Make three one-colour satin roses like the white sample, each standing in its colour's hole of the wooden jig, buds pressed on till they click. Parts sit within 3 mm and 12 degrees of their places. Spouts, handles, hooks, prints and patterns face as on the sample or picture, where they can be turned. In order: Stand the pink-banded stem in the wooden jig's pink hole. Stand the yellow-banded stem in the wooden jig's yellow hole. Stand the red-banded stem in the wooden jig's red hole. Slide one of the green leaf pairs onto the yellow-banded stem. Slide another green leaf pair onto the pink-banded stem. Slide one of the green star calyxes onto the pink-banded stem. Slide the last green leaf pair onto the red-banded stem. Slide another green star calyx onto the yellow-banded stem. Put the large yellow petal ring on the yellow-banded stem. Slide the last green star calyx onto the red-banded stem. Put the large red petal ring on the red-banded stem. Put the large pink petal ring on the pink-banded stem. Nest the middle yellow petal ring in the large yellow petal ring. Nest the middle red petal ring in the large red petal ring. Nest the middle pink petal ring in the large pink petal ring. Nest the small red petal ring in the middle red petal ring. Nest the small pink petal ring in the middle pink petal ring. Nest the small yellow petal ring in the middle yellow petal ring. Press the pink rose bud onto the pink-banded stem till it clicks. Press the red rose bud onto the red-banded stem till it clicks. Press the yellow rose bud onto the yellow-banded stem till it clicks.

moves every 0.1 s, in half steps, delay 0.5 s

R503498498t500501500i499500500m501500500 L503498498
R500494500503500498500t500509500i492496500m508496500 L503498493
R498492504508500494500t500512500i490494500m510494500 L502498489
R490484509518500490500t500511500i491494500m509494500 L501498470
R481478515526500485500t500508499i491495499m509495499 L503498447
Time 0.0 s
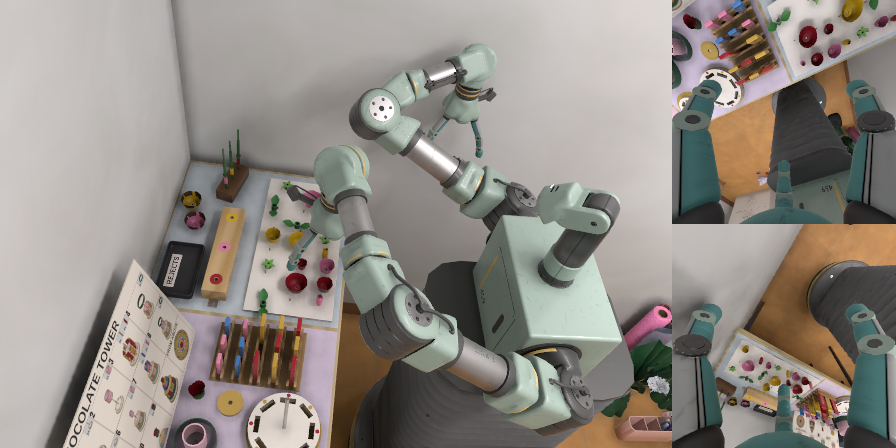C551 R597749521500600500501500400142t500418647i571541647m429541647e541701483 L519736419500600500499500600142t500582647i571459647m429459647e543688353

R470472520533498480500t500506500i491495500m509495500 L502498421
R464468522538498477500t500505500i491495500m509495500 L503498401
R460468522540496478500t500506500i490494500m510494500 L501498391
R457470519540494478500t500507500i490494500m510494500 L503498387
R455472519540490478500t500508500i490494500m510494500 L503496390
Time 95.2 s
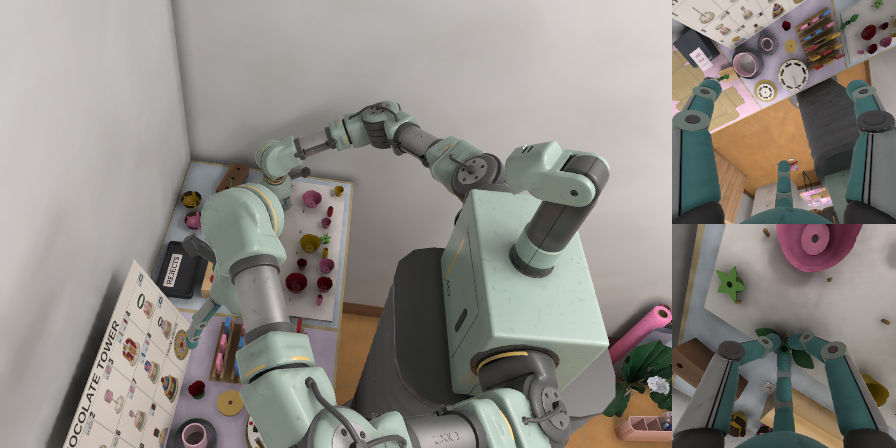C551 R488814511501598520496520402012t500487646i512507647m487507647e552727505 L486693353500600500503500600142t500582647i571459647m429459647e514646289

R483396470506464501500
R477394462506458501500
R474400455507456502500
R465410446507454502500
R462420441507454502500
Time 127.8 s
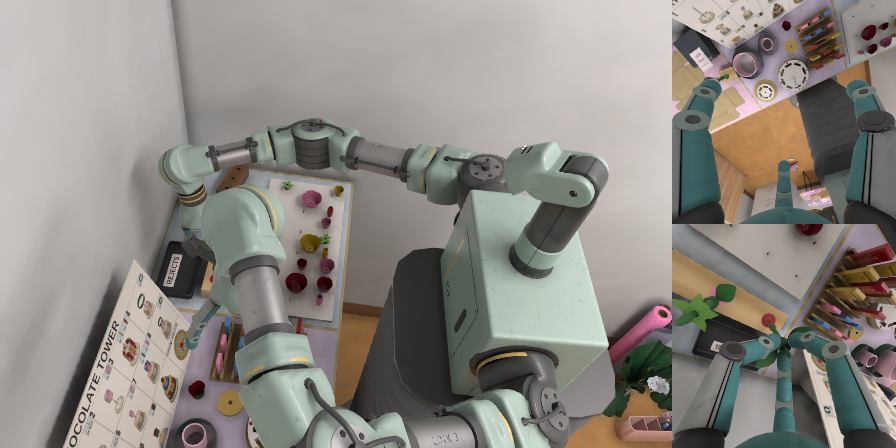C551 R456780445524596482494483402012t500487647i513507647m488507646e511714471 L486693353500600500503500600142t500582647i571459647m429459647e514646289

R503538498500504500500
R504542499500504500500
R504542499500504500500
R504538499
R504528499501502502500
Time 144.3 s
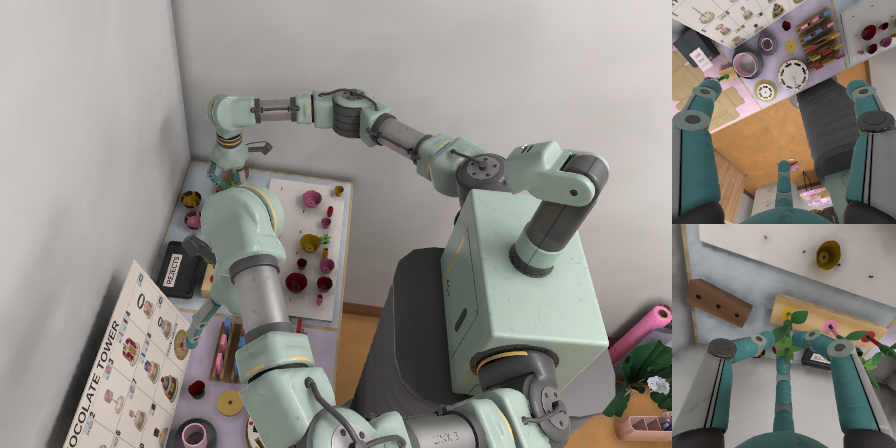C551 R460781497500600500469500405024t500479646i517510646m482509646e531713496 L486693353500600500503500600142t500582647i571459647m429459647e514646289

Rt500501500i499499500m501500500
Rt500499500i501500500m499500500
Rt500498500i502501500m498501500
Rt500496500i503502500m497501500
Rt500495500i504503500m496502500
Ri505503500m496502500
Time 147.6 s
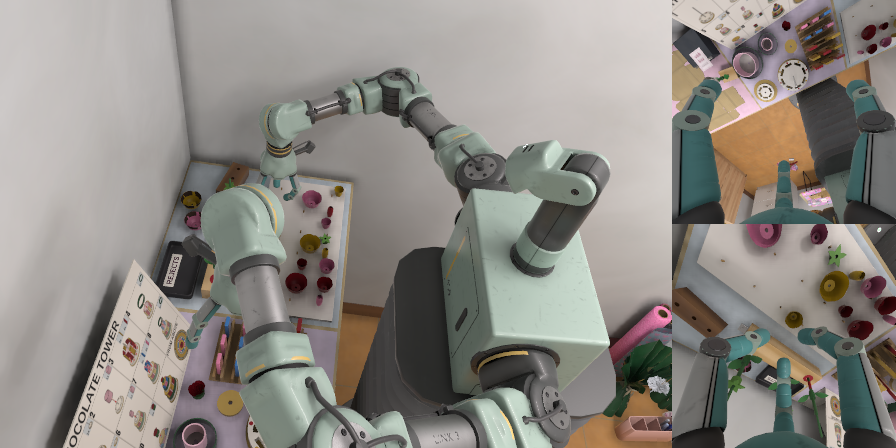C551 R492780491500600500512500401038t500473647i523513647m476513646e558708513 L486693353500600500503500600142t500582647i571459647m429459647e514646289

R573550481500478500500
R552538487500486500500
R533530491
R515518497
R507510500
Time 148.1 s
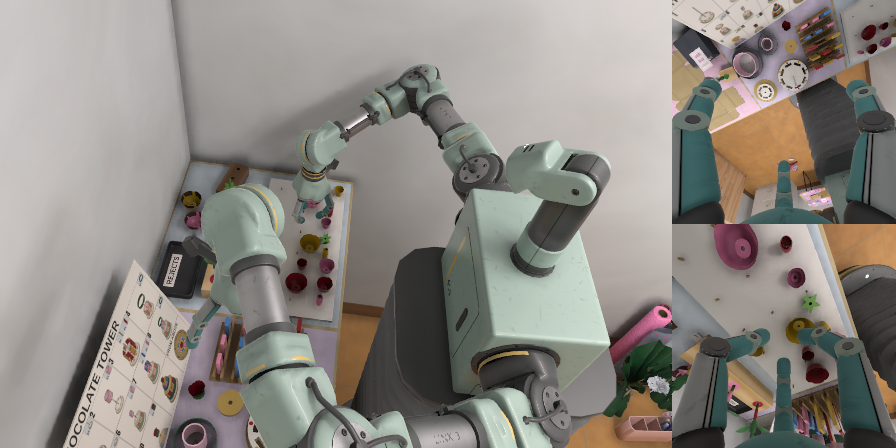C551 R513793487499600500544500410038t500473647i523513647m476513646e572708517 L486693353500600500503500600142t500582647i571459647m429459647e513646289

R502502499
hold
hold
R502500499
R502506499
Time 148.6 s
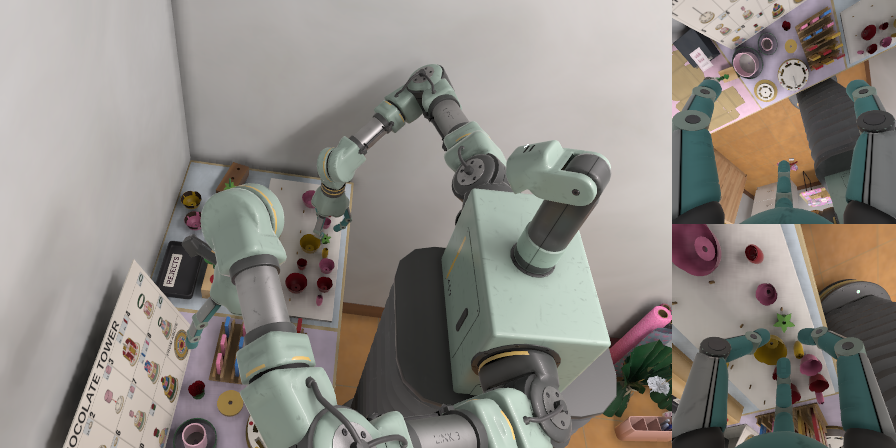C551 R524803485500600500553500415038t500473647i523513647m476513646e576709518 L486693353500600500503500600142t500582647i571459647m429459647e513646289

R502520499
R502534499
R502546499
R502546499
R503540498
R503528498
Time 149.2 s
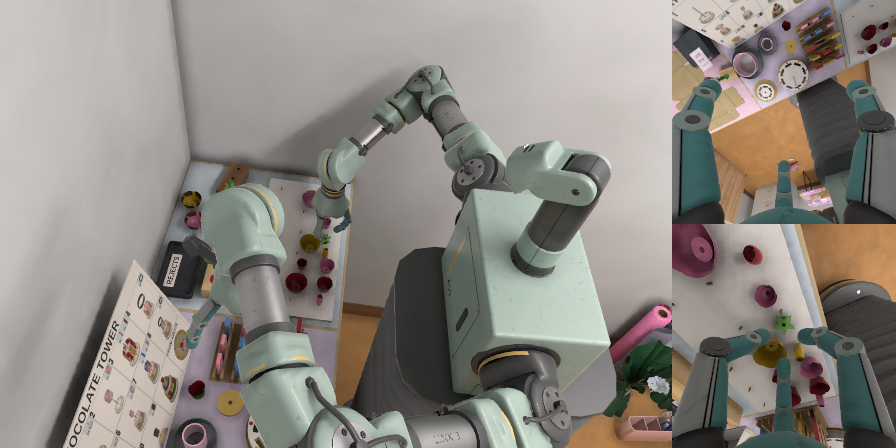C551 R524804485500600500553500415038t500473647i523513647m476513646e575710518 L486693353500600500503500600142t500582647i571459647m429459647e513646289

R502516499
R500508497
hold
R503500498
hold
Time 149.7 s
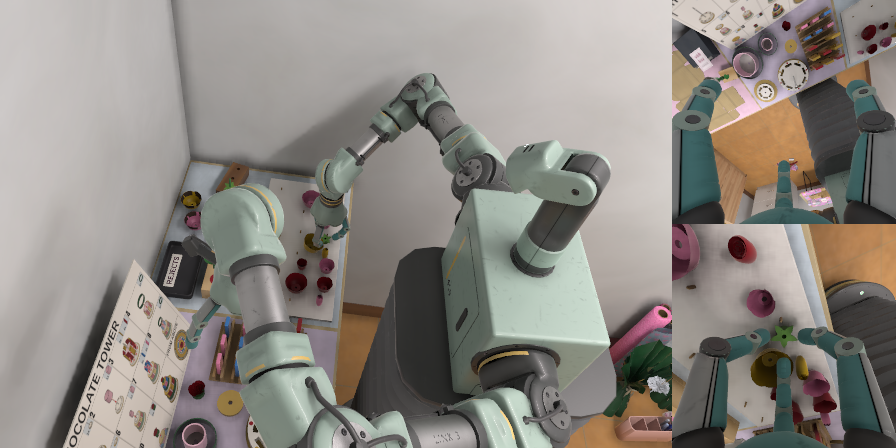C551 R524813485500600500553500415038t500473647i523513647m476513646e574714516 L486693353500600500503500600142t500582647i571459647m429459647e513646289

Rm500501501
hold
hold
Rm500502501
hold
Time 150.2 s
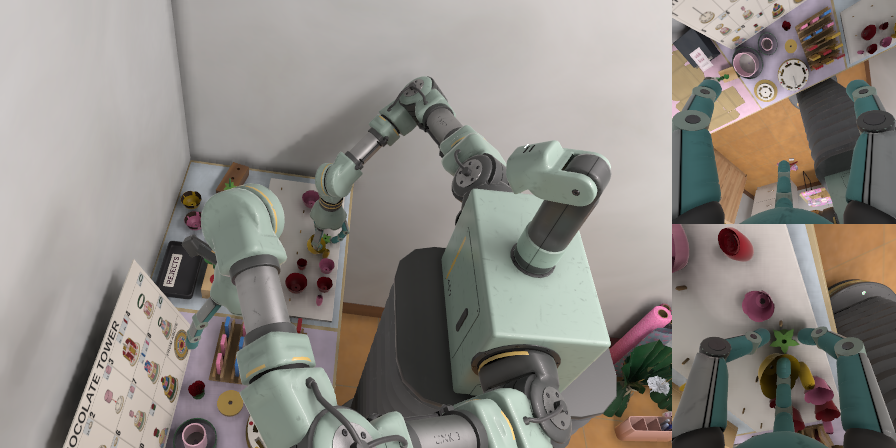C551 R524815485499600500553500415037t500473647i523513647m477513646e573716516 L486693353500600500503500600142t500582647i571459647m429459647e513646289

hold
R504502499
Rt500504500i496498500m500501500
Rt500505500
Rt500505500i496498500
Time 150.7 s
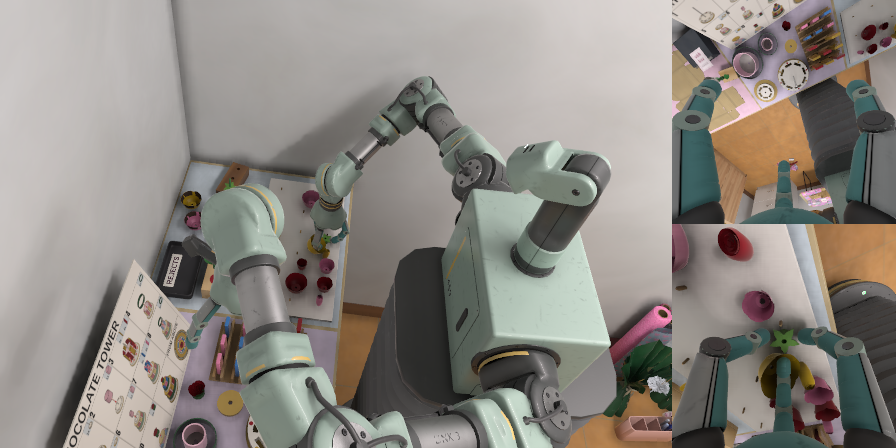C551 R524815485499600500553500415037t500473647i523513647m477513647e573716516 L486693353500600500503500600142t500582647i571459647m429459647e513646289

Rt500505500i496497500
Rt500505500i496497500
Rt500505500i496497500
Rt500502499i497499498m502499499
R503502498t500502498i496498497m505498498
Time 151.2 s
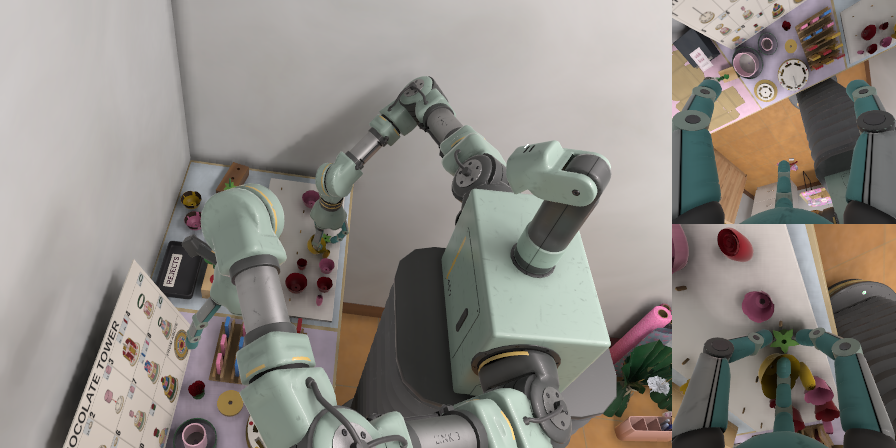C551 R524816485499600500553500415033t500477647i520512647m477513646e573716516 L486693353500600500503500600142t500582647i571459647m429459647e513646289

Rm505498499
Ri497497499
Rm503500500
hold
hold
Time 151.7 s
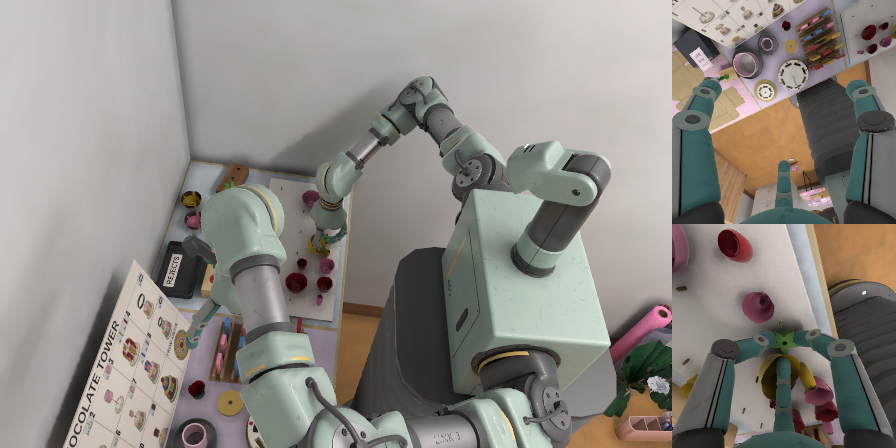C551 R524816485499600500553500415028t500481647i518510647m476513646e573716516 L486693353500600500503500600142t500582647i571459647m429459647e513646289

hold
R503498500
R503494500
R503488500
R504478499
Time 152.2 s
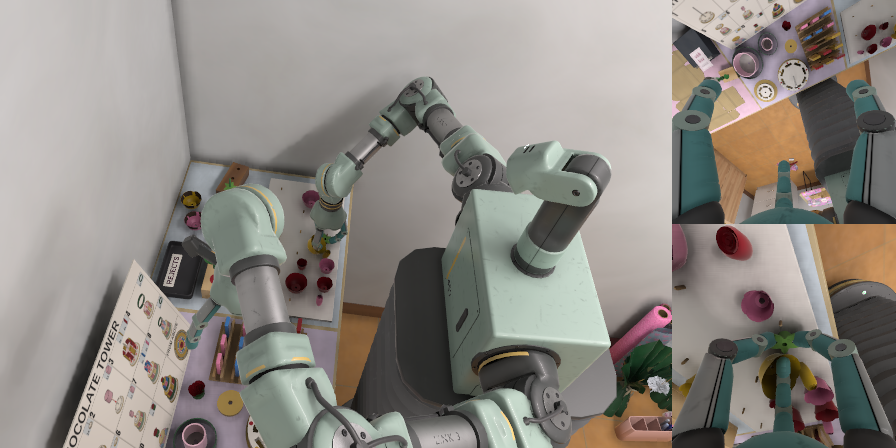C551 R524816485499600500553500415027t500481646i517510646m478512646e573716516 L486693353500600500503500600142t500582647i571459647m429459647e513646289

R500466497
R498456494500502500500
R482446486498504501500
R466440478498506501500
R445436466497510502500i499497499m501499500
R430432455494512502500
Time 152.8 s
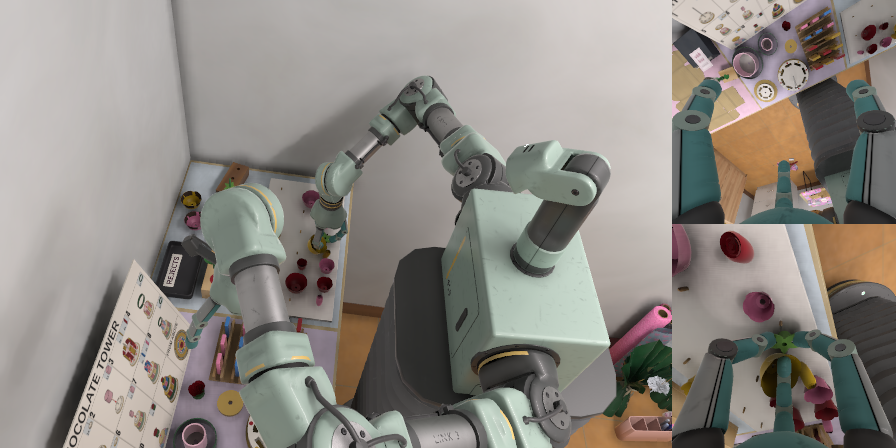C551 R524814485500600500553500415026t500481646i517510646m480512646e573715516 L486693353500600500503500600142t500582647i571459647m429459647e513646289

R418430449492516503500e441508484
R411430443492516503500e430506479
R407432441494518505500
R406430440492520506500
R407430441493522508500
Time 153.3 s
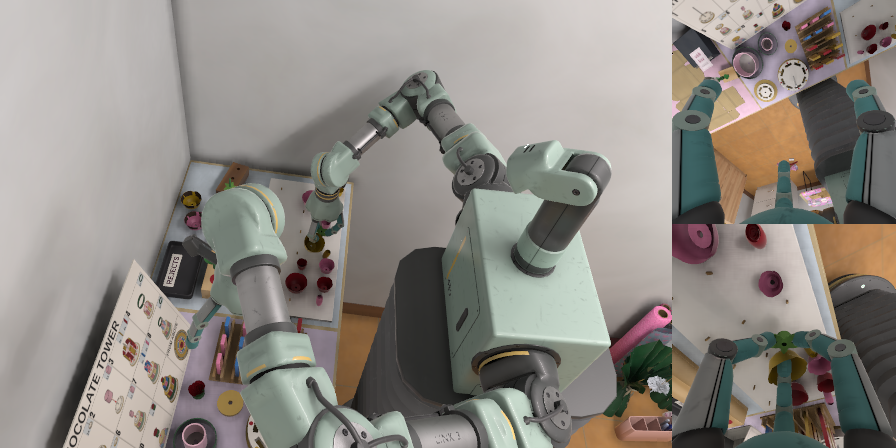C551 R519804482499600499550500414026t500481646i517510646m480512646e572712517 L486693353500600500503500600142t500582647i571459647m429459647e513646289

R407432441493522508500
R407432441493522508500
R407432441492522509500
R407430441493520508500
R407432441493518508500
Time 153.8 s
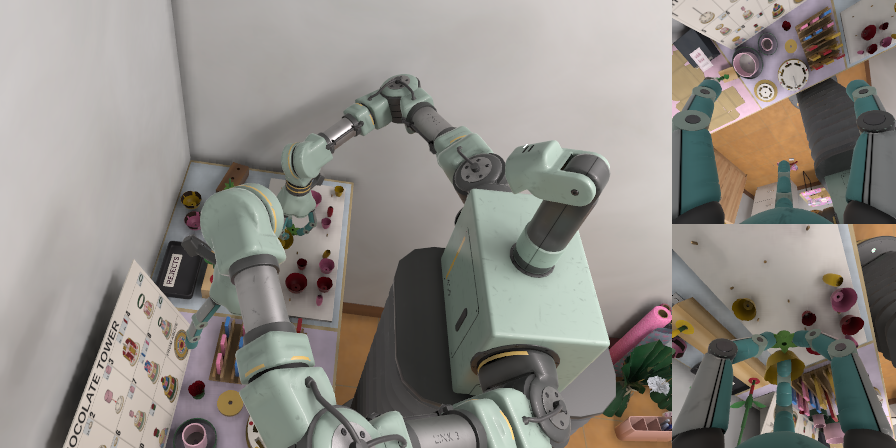C551 R499789470496600494539496408025t500481646i518510646m480512646e558713512 L486693353500600500503500600142t500582647i571459647m429459647e513646289

R411434443495516506500
R417440447495514506500
R427448452496512505500
R440460459498508504500
R459474471
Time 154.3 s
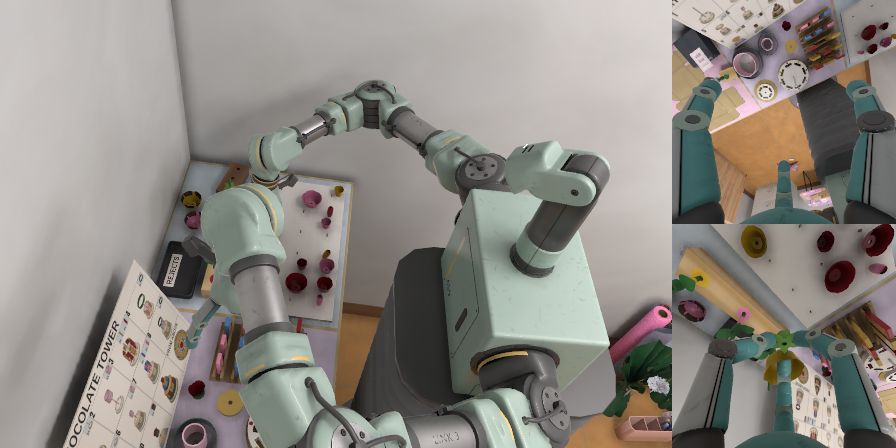C551 R478775458489599489523492403025t500481646i518510646m480512646e542712505 L486693353500600500503500600142t500582647i571459647m429459647e514646289

R474488482
R488498491i497497498
R496502495
hold
hold
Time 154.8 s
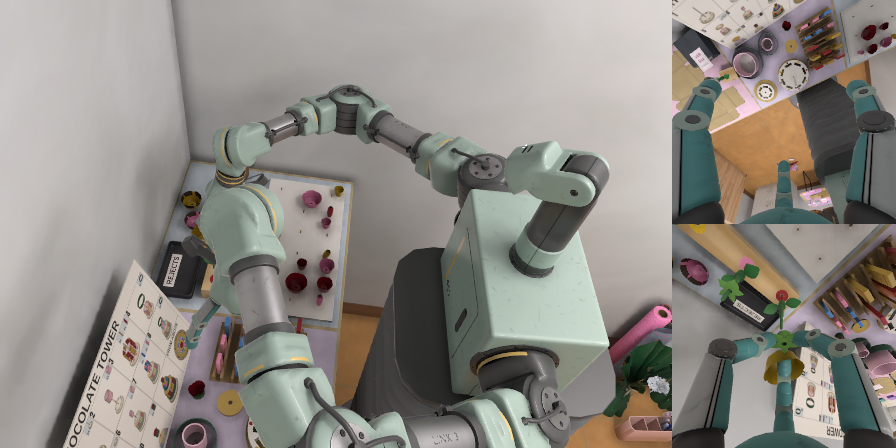C551 R458762446484598487513489401025t500481646i518510646m480512646e526708493 L486693353500600500503500600142t500582647i571459647m429459647e514646289

hold
hold
Rt500502500i498498499m501499499
hold
hold
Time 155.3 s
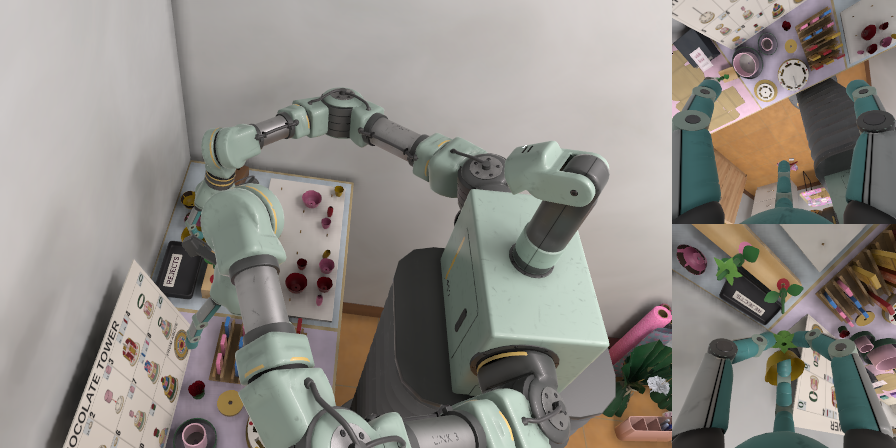C551 R455762444483598487513489401025t500481646i517509646m480512646e524709491 L486693353500600500503500600142t500582647i571459647m429459647e514646289

hold
hold
R504496499
hold
hold
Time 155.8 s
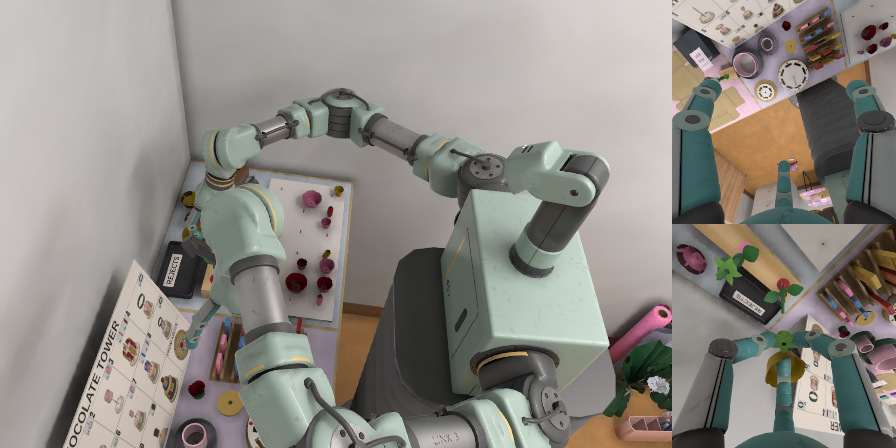C551 R455762444483598487513489401025t500480646i517509646m480511645e524709491 L486693353500600500503500600142t500582647i571459647m429459647e514646289

R502498499
hold
hold
hold
hold
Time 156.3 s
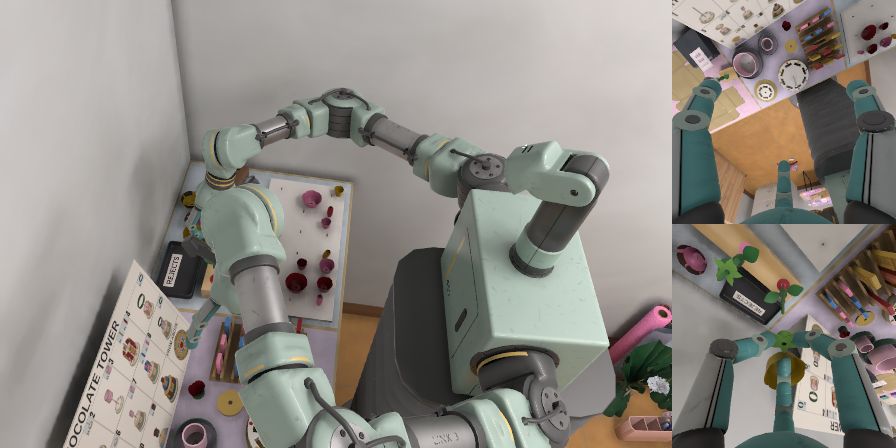C551 R456762444483598487513489401025t500480647i517509646m481511645e524709491 L486693353500600500503500600142t500582647i571459647m429459647e514646289

hold
hold
hold
hold
hold
